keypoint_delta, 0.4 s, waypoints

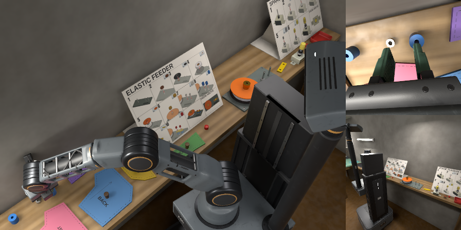R -443 1042 560, -22 95 24, 73 0 68, 34. Base. Camera 1906, 0 75 66, 100 0 0

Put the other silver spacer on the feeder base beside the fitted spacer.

R466522496498499501498500501 B500500500
